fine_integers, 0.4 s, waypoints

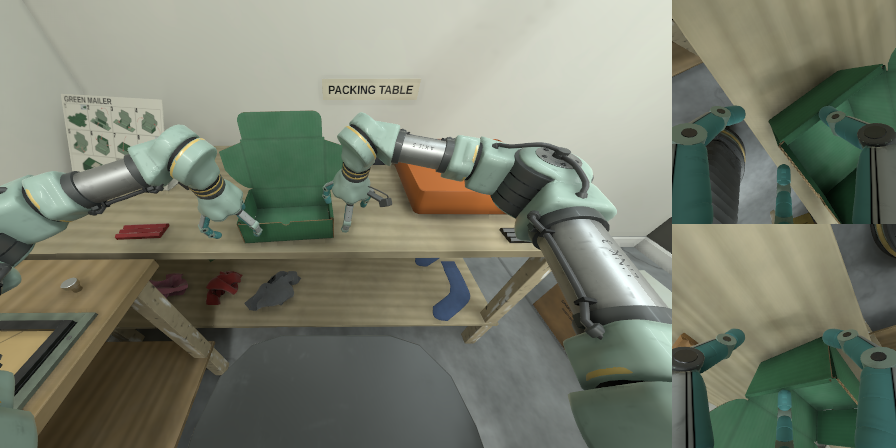R 588 -28 71, 32 9 -94, -44 89 -6, 97, tips 0 -56 147, 49 28 146, -49 29 146. L 533 251 72, 35 2 -94, 94 7 35, 93, tips 0 52 148, 48 -28 146, -48 -28 147. Base. Head 0 42. Camera 102 0 457, 74 0 -67, 0 -100 0
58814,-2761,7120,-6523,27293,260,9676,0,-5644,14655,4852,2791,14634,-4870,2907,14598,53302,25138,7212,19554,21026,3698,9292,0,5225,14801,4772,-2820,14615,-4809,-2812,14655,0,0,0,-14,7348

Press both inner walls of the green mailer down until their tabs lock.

58480,-3131,4321,-6707,28175,-543,8090,0,-5694,14628,4856,2823,14622,-1423,2122,14420,56881,25847,12245,22569,19619,4573,9206,0,5293,14698,4779,-2806,14616,-4835,-2839,14654,-5,0,-1,17,7345
